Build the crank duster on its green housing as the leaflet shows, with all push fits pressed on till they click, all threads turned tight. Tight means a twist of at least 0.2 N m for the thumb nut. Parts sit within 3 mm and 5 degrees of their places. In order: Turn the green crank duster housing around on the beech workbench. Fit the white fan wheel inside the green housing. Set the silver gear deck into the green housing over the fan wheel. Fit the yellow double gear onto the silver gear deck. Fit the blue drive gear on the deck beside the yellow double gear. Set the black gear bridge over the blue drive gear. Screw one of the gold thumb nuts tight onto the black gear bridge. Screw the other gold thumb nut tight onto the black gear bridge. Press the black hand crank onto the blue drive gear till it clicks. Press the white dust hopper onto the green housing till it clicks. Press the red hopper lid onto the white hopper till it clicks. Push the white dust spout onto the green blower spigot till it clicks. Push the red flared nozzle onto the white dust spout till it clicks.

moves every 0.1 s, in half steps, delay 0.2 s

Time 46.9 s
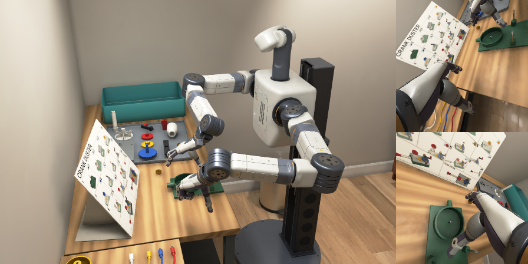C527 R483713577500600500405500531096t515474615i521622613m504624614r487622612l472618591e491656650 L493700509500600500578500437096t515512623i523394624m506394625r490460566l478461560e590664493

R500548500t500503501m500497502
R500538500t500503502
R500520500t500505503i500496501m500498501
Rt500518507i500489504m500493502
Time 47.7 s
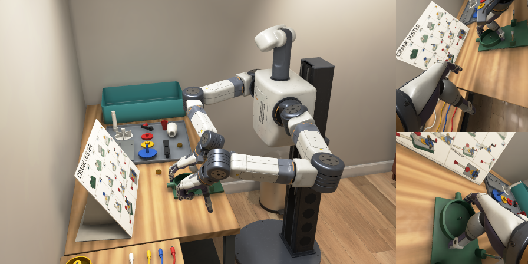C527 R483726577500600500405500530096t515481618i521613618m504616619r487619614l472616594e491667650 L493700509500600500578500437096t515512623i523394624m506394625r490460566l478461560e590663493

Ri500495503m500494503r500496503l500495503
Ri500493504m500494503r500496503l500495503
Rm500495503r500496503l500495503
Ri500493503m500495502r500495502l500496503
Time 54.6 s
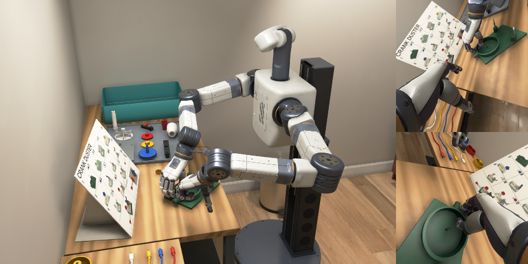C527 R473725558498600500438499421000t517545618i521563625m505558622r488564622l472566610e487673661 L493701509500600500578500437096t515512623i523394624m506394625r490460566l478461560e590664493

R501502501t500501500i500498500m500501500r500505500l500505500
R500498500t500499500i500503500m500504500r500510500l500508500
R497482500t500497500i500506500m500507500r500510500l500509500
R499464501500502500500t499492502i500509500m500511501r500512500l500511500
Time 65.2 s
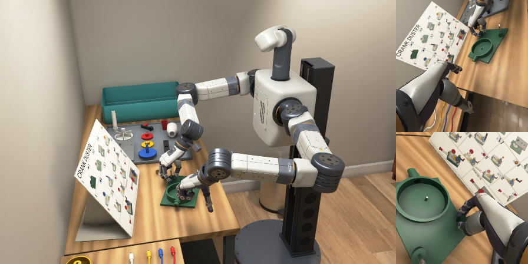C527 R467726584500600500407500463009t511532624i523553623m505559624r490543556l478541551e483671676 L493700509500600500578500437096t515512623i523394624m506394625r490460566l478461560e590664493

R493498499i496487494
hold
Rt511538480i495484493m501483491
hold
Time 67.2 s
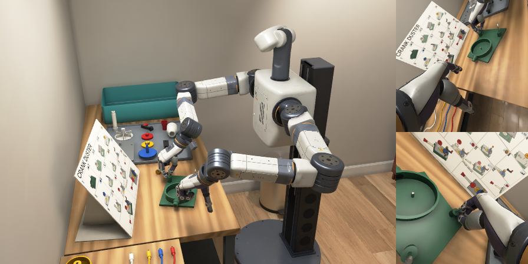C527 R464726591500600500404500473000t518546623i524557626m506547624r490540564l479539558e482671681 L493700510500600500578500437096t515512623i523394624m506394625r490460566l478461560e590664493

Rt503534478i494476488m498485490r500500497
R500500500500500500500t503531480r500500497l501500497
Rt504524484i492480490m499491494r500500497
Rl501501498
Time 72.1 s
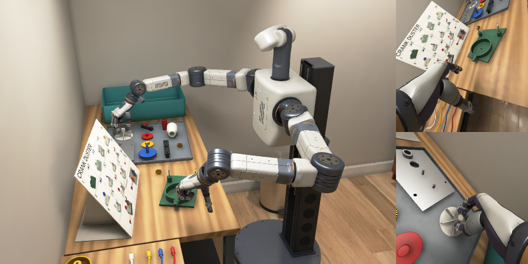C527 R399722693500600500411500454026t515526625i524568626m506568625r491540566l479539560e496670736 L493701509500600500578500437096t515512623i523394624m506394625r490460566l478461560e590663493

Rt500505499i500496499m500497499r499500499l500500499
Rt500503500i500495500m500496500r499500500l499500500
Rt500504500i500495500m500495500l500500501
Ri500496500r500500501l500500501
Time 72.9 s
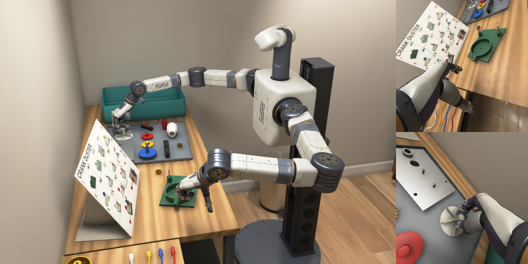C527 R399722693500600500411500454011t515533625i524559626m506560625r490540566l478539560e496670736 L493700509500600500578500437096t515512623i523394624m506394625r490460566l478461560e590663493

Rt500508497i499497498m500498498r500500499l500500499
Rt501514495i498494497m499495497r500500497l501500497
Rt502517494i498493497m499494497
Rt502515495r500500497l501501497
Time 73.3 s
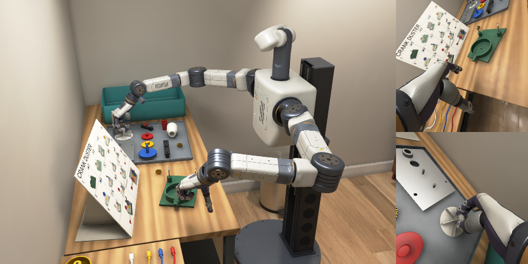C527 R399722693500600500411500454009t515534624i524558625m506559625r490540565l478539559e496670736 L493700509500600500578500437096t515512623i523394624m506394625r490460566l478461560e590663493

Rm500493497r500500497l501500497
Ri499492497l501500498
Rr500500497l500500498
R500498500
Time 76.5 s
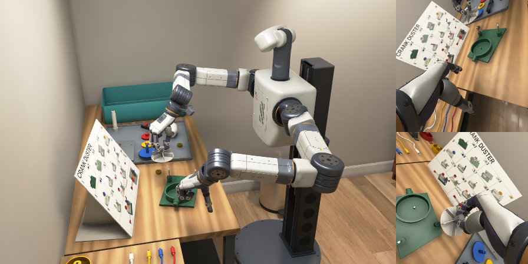C527 R462692584500600500415500448008t515535624i524557625m506559625r490542556l478541551e483650681 L493700509500600500578500437096t515512623i523394624m506394625r490460566l478461560e590663493

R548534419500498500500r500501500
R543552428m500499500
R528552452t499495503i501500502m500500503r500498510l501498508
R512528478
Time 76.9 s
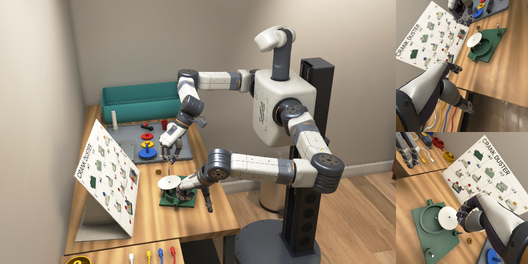C527 R473699566500600500415500447000t516544621i523553624m506553622r490543556l478541551e486652663 L493701509500600500578500437096t515512623i523394624m506394625r490460566l478461560e590664493

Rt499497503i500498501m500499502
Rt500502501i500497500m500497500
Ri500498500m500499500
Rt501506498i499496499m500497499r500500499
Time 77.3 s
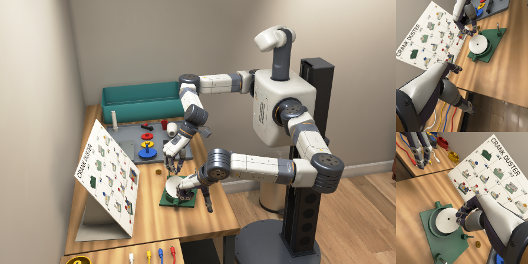C527 R474703564500600500415500447000t515540624i524552625m506552625r490540566l479539559e487655660 L493700510500600500578500437096t515512623i523394624m506394625r490460566l478461560e590664493

Rt501507497l500500499
R500500500t500498499i500504500m500504500
Rt500486501i501515501m500515501r501500500l500499500
Rt500480501i501518501m500518500r500500501l500500501
Ri500516500m500516500r500500501
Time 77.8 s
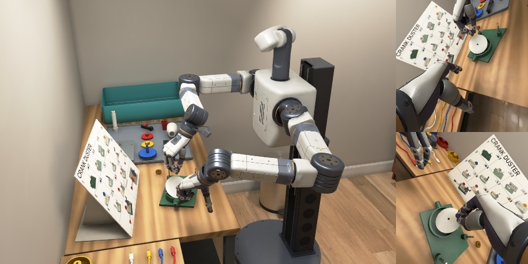C527 R474703563500600500415500447000t515541623i524553625m506553625r490540565l478539558e487655660 L493700509500600500578500437096t515512623i523394624m506394625r490460566l478461560e590664493

hold
hold
hold
hold
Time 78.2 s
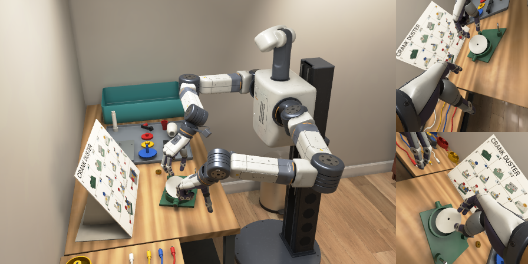C527 R474703563500600500415500447033t515523625i524571626m506572625r490540566l478539559e487655660 L493701509500600500578500437096t515512623i523394624m506394625r490460566l478461560e590664493

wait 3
R499500501499496501500t500505500i500495500m500495500
R499500504497490506500
R497502506496482507500m500495500
R496502507493476510500t500505499i499497499m500499499l501500500
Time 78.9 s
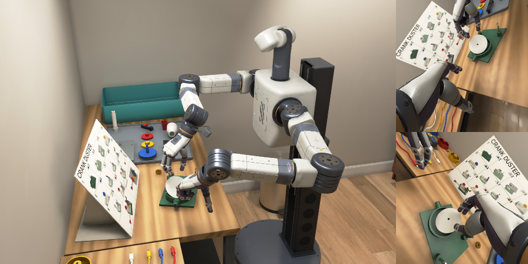C527 R474703564498600499417498444028t515525625i524568626m506569625r490540566l478539559e486655662 L493701509500600500578500437096t515512623i523394624m506394625r490460566l478461560e590664493

R497502509492470512500t500501500i500499500m500499500
R496502510491468513500
R496500510489468512500i500501500
R496500510489468512500
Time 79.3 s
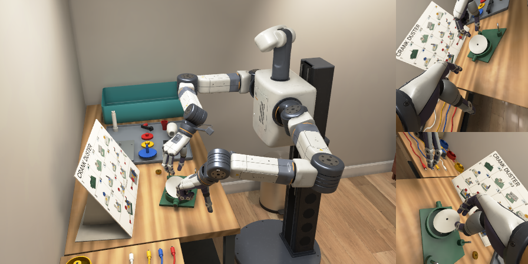C527 R473703565490599492431488428023t515528624i524566626m506567625r490540566l479539559e484657670 L493700509500600500578500437096t515512623i523394624m506394625r490460566l478461560e590664493

R493502510488468510500e492508547
R493502510488468510500e493512548 Le499504501
R493500510486468509500e495516544
R495502512486468509500e496516545
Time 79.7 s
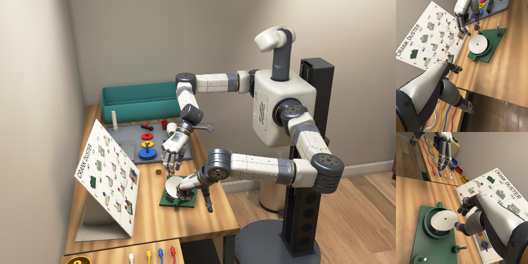C527 R472703567485597481452476416024t515527625i523566625m506567625r490540566l479539559e482659680 L493700509500600500578500437096t515512623i523394624m506394625r490460566l478461560e590664493

R495504512485468508500e497512547
R495504512486468506500e499508540
R493502510485468505500e500502533
R493502510486468503500e498490528
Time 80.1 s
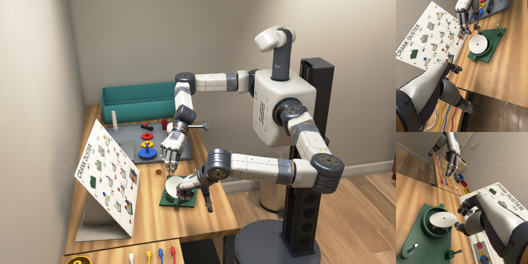C527 R471703569485593467475465410024t515527625i523566625m506567625r490540566l479539559e481662689 L493701509500600500578500437096t515512623i523394624m506394625r490460566l478461560e590664493

R493502510486470503500e501480520 Le501498499
R493502507486474503500e499500516
R492500506487474502500e502544518
R492502506487472502500
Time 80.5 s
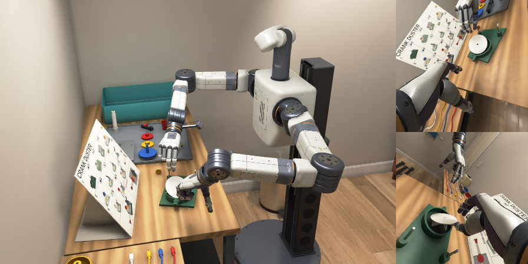C527 R469704570491589455495455411024t515527625i523566625m506567625r490540566l479539559e482660694 L493701509500600500578500437096t515512623i523394624m506394625r490460566l478461560e590664493

R492504509485468502500
R492504512483466501500
R493502510483466501500
R492502509484466499500
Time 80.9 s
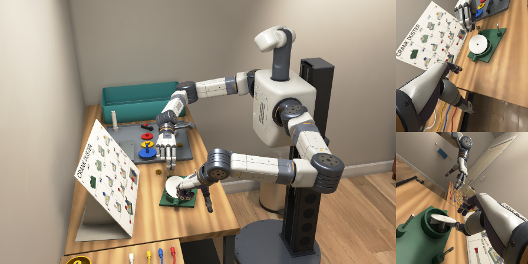C527 R468704572502584445515446417024t515527625i523566625m506567625r490540566l479539559e484682696 L493700509500600500578500437096t515512623i523394624m506394625r490460566l478461560e590664493

R492504506484466499500
R492506506484468496500
R493508504484470496500
R494512503487472496500
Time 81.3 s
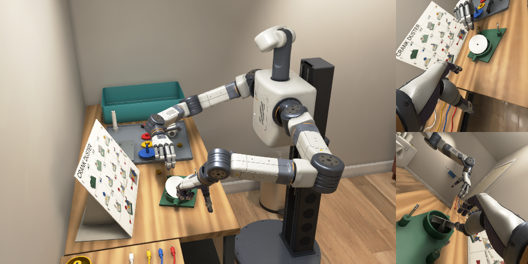C527 R467704573517576438533436430024t515527625i523566625m506567625r490540566l479539559e488693688 L493700509500600500578500437096t515512623i523394624m506394625r490460566l478461560e590664493

R497516497490478496500e504500455
R501518493494484497500
R503516494497492500500
R503510494
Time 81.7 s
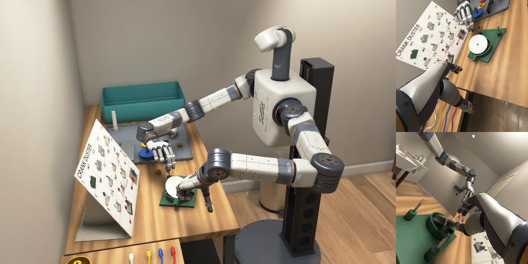C527 R467707573530571436542430442024t515527625i523566625m506566625r490540566l479539559e489694679 L493700509500600500578500437096t515512623i523394624m506394625r490460566l478461560e590664493

R500506497500500500500
hold
R500502500
hold
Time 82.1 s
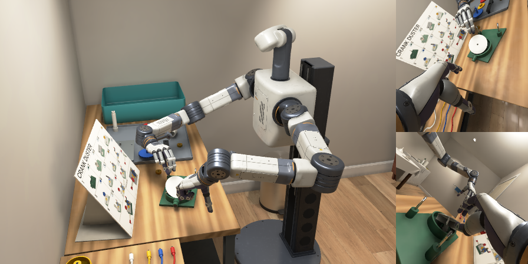C527 R467709572530570436542429443024t515527625i523566625m506567625r490540566l479539559e489695678 L493701509500600500578500437096t515512623i523394624m506394625r490460566l478461560e590664493

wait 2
R504508493
R508516486
R511520480
R511520480t500506500i500496500m500495500
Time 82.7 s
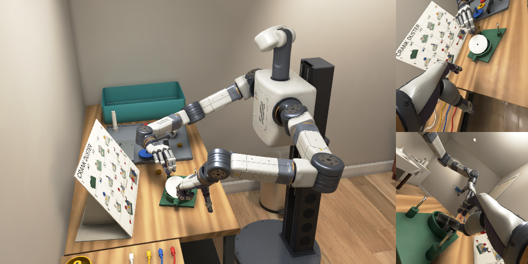C527 R468710571530570436542430443024t515527625i523566625m506567625r490540566l479539559e490696676 L493700509500600500578500437096t515512623i523394624m506394625r490460566l478461560e590664493

R509520481
R508518483i500496500m500495500
R504512490t500503499i500499500m500499500
Rt501510497i500495499m500496498r500500498l500500499
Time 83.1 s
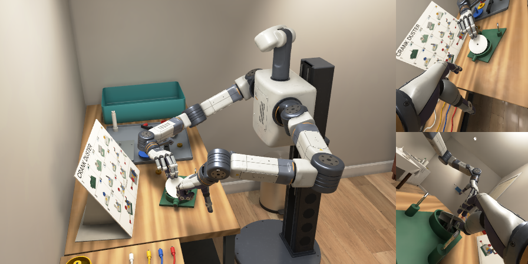C527 R470714567531570436542430443015t515532625i523563625m506562625r490540566l479539559e491698673 L493700509500600500578500437096t515512623i523394624m506394625r490460566l478461560e590664493

Rt500503499i500499500m500498499r501500500l500499500
Rt500507498i500497499m500496499r500500498l500500498
Rt499499501i500497500m500498501r500500501l500500501
Rm500497501
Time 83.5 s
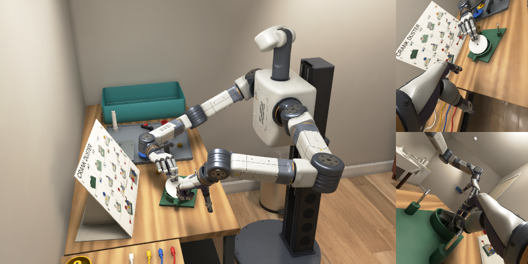C527 R470715566530570436542430443006t516538623i524560625m506559624r490540565l479539559e492698672 L493700509500600500578500437096t515512623i523394624m506394625r490460566l478461560e590664493

Rt499499502i500498501m500497501
Rt500502501i500497501m500496501
Rt500503500i500496500m500495500
Rt500505500i500494500m500495500
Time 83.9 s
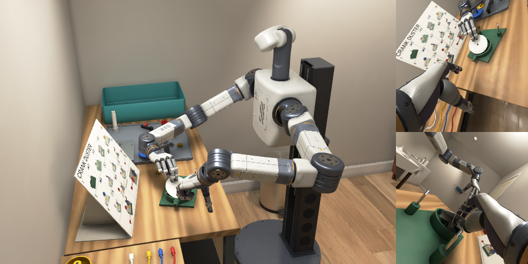C527 R470715566530570436542430443003t515538624i524557625m506556625r490540566l479539560e492698672 L493700509500600500578500437096t515512623i523394624m506394625r490460566l478461560e590664493

Rt501506498i500497499m500497498
Rt502515494i498494497m500493496r500500497l500500498
Rt503524489i497490495m499489493l501500497
Rt503525488i497489494m499488493r500500497
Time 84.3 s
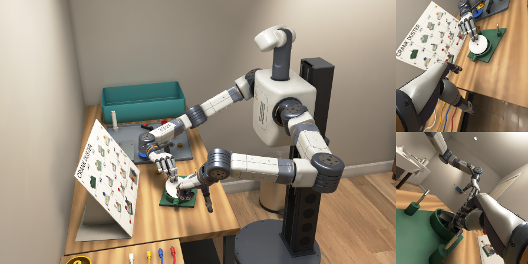C527 R470715566530570436542430443000t515540625i524554626m506553626r490540566l479539560e492698672 L493700509500600500578500437096t515512623i523394624m506394625r490460566l478461560e590664493

Rt503524489i498488495r500500497l501501497
Rr500500497
R500498500r500500497l500500498 Lt500495501i501508501m500506500
R500486500i497489495r500500497l500500498 Lt500488501i501515501m500512500
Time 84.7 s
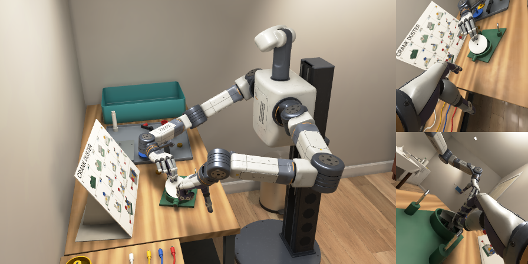C527 R470715566530570436542430443000t516541624i524553625m508553625r490540562l479540556e492698672 L493700509500600500578500437096t515512623i523394624m506394625r490460566l478461560e590664493

R500472500 Lt500488501i500514501m500512500
R500462500r500501497l500501498 Lt500487500i500511500m500512500
R500460500501500499500 Lt500488500i500511500m500512500
R500460500504506493500e488482516 Lt500487500i500511500m500512500
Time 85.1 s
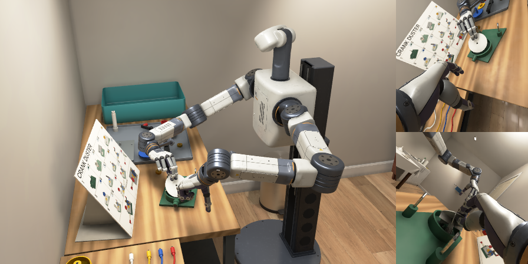C527 R470711566530570436542430443000t516542624i524553625m508553625r490540559l479540554e491696673 L493701509500600500578500437078t515500624i524409626m506406625r490460566l478461560e590664493

R501464501504512487500r499501499l500501498 Lt500487500i500511500m500512500
R500474503506518481500 Lt500489500i500505500m500512500
R500480503509522476500 Lt500496500i500505500m500505500
R501486501509524473500r500502499 Lt500498500i500504500m500504500
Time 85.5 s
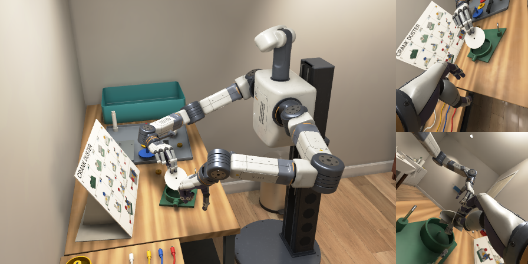C527 R470703566531570436534429439000t516542624i524553625m508553625r490541557l478541552e489694678 L493701509500600500578500437048t515485624i524423626m506421625r490460566l478461560e590664493

R499490501509526473500 Lt500501500i500501500m500501500
R499492501510526474500 Lt500492499i500504499m500506499r500500499l501499499
R501494501510526474500e493488537 Lt500497500i500501500m500501500r500499500l501500500
R501494501509526473500 Lt500491499i499506499m500504499r500499499l501500499
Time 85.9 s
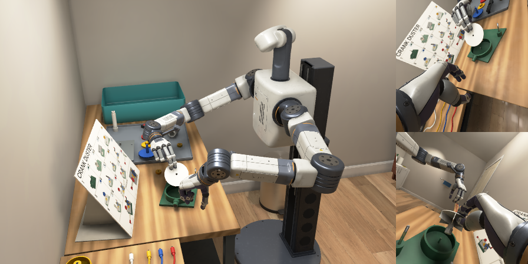C527 R470700567533568435508429430000t516542624i524553625m508553625r490543556l478542551e488695685 L493700509500600500578500437041t515482624i524426626m506426625r490460566l478461560e590664493

R500494503509524473500 Lt500502500i500499500m500498500r500500501l500500501
R500494503510524474500
R499494501510524474500
R499494501510524471500
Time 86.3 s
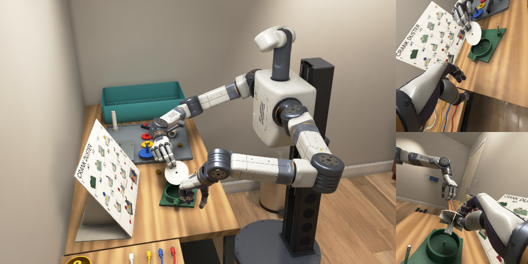C527 R470699567534566433481436426000t516542624i524553625m508553625r490543556l478542551e487690692 L493700509500600500578500437033t515476624i523429625m506429625r490460566l479461559e590664493

R501494501512524473500e482428522
R501492501512524473500
R501492501510524471500
R501494501512524473500
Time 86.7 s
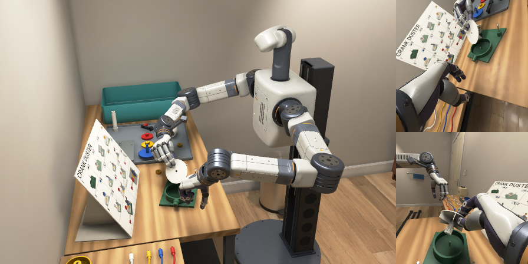C527 R470698567535565432456448427000t516542624i524553625m508553625r490543556l478542551e483676697 L493700509500600500578500437037t515479624i524427625m506427625r490460566l479461560e590664493

R500494500512522473500
R499494501513522471500
R500498503513522471500
R499498501512524473500
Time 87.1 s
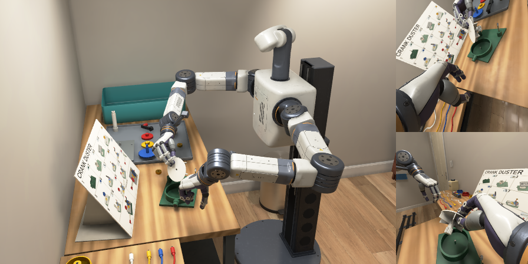C527 R471696567537562431434465433000t516542624i524553625m508553625r490543556l478542551e482654694 L493701509500600500578500437037t515479624i524427625m506427625r490460566l479461560e590664493

R500500500513524471500
R500500500513522471500e527410457
R501500501512522473500
R501500501512522473500
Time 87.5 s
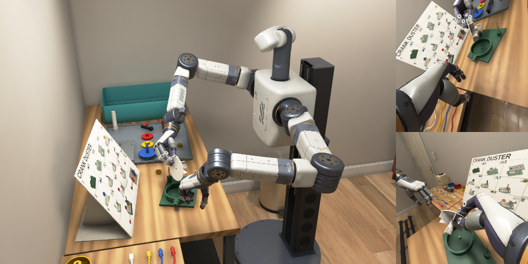C527 R470696568538560430418487444000t516542624i524553625m508553625r490543556l478542551e486634687 L493701509500600500578500437037t515479624i524427625m506427625r490460566l479461560e590664493

R501502501515522473500e532438456
R501504501514520470500e532446456
R501504501513520471500
R500504500513520471500
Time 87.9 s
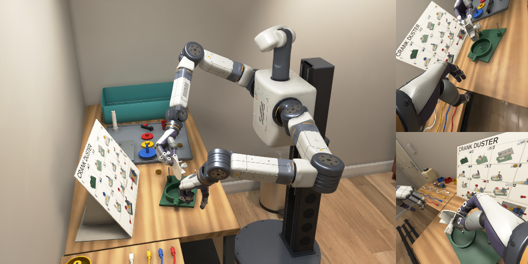C527 R471696568539558429410509458000t516542624i524553625m508553625r490543556l478542551e492621678 L493700509500600500578500437037t515479624i524427625m506427625r490460566l479461560e590664493

R500502500513522471500
R499502501513522471500
R500502503513520471500t503524489i497490496m497487493e512488487
R501502501513520471500
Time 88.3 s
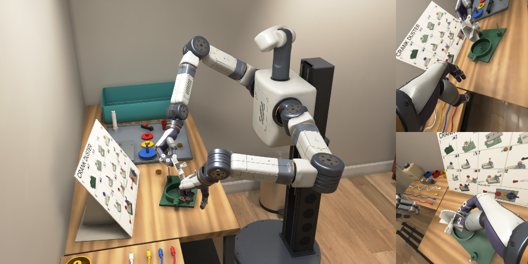C527 R471697568541556428409533474000t516542624i524553625m508553625r490543556l478542551e497614671 L493701509500600500578500437037t515479624i524427625m506427625r490460566l479461560e590664493

R499502501514520470500e497504497 L497498503
R500502500514520470500i497488495m503491495e489514506 L496494513506498503500
R500504503513520471500 L492488526513498504500
R500504503512520470500e485522508 L487480540519496506500
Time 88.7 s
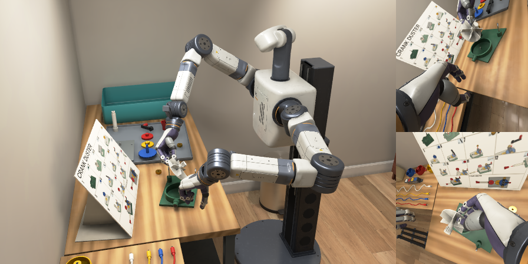C527 R471697568542554427416554491000t515542624i524554625m502551624r490543556l478542551e497615671 L493700510500600501578501437037t515479624i524427625m506427625r490460566l479461560e590664493

R500502500513518468500e478530509 L482472554523494508500
R499504501514518470500e478534509 L481470562527492509500
R500502503513518471500t501523489m500489494e479536508 L481470564529490510500
R501502501513518471500e479540505 L481470564527490512500
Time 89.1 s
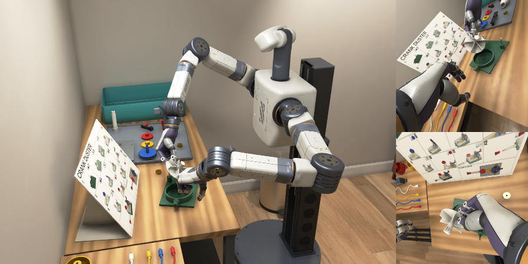C527 R471698569544552426430571509000t516542624i523554625m506552625r490543556l478542551e494621672 L490695520495599515580513441037t515479624i524427625m506427625r490460566l479461560e590664493

R500502500514518470500e479542502 L481468564527490512500
R500504500514518470500e480544498 L481470564527488512500
R500504500514518470500e483546498 L481472564527488512500
R501502501513516471500e486544498 L481478564526488510500
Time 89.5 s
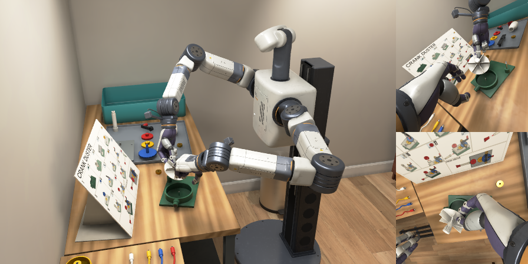C527 R471698569544550425450583525000t517542624i523554625m509552625r490543556l478542551e489629673 L485688535485593534582531452037t515479624i524427625m506427625r490460566l479461560e591664493

R501502501510514474500e488538495 L481484562524488509500
R500502500506510481500 L485498546516492507500
R500502500505508488500 L490510529509496505500
R500500500503504494500 L495512514
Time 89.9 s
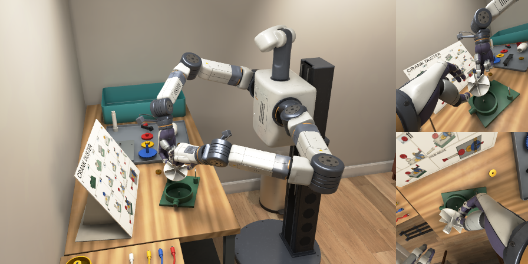C527 R471699569545547424471588538000t517542624i523554625m509552625r490543556l478542551e487637672 L481684549475584548583544466037t515479624i524427625m506427625r490460566l479461560e590665493

L497508506
R500500500501500499500
Re496514502 L499502501
hold
